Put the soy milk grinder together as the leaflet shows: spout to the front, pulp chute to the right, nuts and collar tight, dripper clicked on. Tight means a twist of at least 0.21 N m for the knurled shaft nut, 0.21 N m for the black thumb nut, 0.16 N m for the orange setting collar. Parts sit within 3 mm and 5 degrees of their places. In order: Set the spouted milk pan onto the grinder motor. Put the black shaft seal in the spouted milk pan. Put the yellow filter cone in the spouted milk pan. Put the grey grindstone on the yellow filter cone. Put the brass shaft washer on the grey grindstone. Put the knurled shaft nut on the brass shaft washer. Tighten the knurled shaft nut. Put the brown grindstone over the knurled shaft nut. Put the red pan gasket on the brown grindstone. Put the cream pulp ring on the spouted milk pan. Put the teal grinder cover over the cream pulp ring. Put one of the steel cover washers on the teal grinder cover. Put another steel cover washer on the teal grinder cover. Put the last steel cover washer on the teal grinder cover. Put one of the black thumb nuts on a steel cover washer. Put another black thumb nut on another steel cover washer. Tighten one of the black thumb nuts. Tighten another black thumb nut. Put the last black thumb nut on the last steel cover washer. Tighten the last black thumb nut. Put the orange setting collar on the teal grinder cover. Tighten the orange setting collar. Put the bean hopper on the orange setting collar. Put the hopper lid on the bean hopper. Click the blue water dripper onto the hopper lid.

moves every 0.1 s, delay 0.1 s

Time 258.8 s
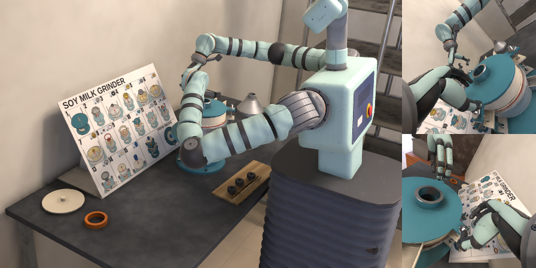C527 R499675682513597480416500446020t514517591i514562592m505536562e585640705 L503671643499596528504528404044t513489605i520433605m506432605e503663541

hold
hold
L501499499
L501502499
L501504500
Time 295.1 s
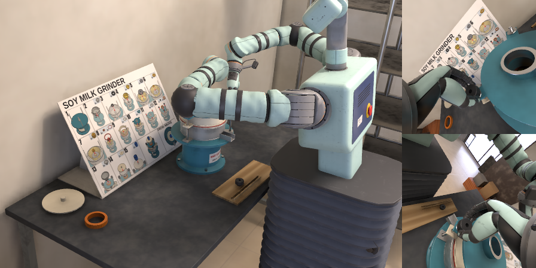C527 R537675658501600501458501409023t514521604i520557605m505557605e607617718 L497674637501600499582498443023t513478604i520443606m505442606e496635550

R500498500500550501500 L501498499501551500500e502521475
R500498500499547501500 L501498499501547500500
R500499500500548501500 L501498499501548500500
R500498500500551501500 L502498500500551500500
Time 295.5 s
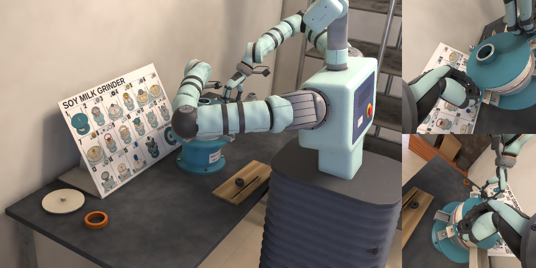C527 R538675658501600500407501463023t513521604i520556605m505557605e608607716 L497675637500600499520499402023t513478604i520443606m505442606e497642542

R499498501500553501500 L502498500500553499500
R499498501500554501500 L502498500500554499500
R500498501500555501500 L502498500501555500500
R501498501501555501500t501516496i499495499m500494498 L502498500501555500500t500484496
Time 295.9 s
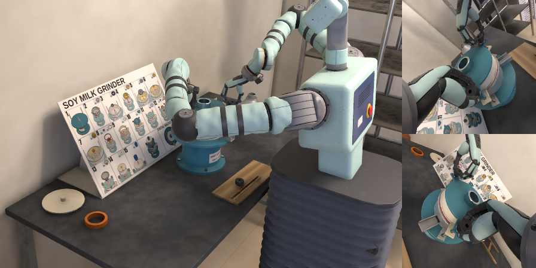C527 R537675658500600499409501541023t512520605i520556605m505556605e593599705 L497675637500600499443499418023t512479604i520444605m504443605e497645552

R501497501501543500500t501508498i500498499m500497499 L503497500500543500500t500492498i499503499m500504499
R501497501501525500500t501500500i500501500m500501500 L503497501499524501500t500499500i500499500m500499500
R502498501501513500500t501499500 L503497501499511501500t501500500i500498500m500498500
R502498500500506500500t501499500i500503500m500502500 L503498501499506501500t500501500i500498500m500498500
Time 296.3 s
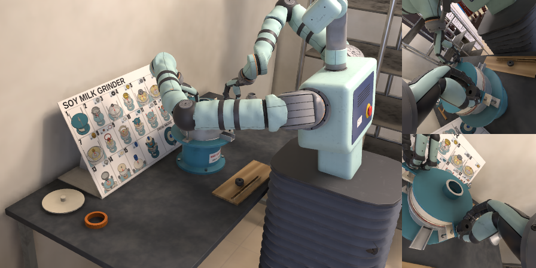C527 R537674658499600500443499582026t511518605i520556605m505557605e585592693 L497674637500600500409500458026t513481605i520444605m504442606e498643563

R501499500500489499500t501499500i500503500m500502500 L502498501499489501500t499500499i500497500m500497500
R501499500500465499500t501497500i500504500m500503500 L502499500499464501500t499501499i500496500m500496500
R502499500500450500500t500497500m500503500 L501499500500449500500t499502499i500495500
R502499500500446500500e541530544 L501498500500446500500t500502500m501498500
